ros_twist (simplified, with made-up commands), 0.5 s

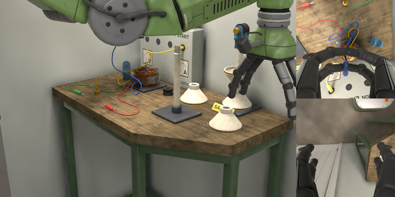R 404 -335 175, 0 0 -100, 0 100 0, 126, tips 18 -74 147, 18 74 147, -18 74 147, -18 -74 147. L 526 317 183, -1 0 -100, 33 94 0, 0, tips 18 7 131, 18 -5 131, -18 -10 129, -18 11 130. Base. Camera -228 -788 451, 56 76 -34, 80 -60 -1

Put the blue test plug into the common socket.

right_twist: {linear: {x: 0.001, y: 0.001, z: 0.000}, angular: {x: 0.00, y: 0.00, z: 0.00}}
right_gripper: {position: 0.126}
right_thumb: {thumb_x: 0.000, thumb_y: 0.000, thumb_z: 0.000}
right_index: {index_x: 0.000, index_y: 0.000, index_z: 0.000}
right_middle: {middle_x: 0.000, middle_y: 0.000, middle_z: 0.000}
right_ring: {ring_x: 0.000, ring_y: 0.000, ring_z: 0.000}
left_twist: {linear: {x: 0.126, y: 0.061, z: -0.079}, angular: {x: -0.02, y: -0.02, z: 0.65}}
left_gripper: {position: 0.000}
left_thumb: {thumb_x: 0.000, thumb_y: 0.000, thumb_z: 0.000}
left_index: {index_x: 0.000, index_y: 0.000, index_z: 0.000}
left_middle: {middle_x: 0.000, middle_y: 0.000, middle_z: 0.000}
left_ring: {ring_x: 0.000, ring_y: 0.000, ring_z: 0.000}
cmd_vel: {linear: {x: 0.000, y: 0.000}, angular: {z: 0.000}}
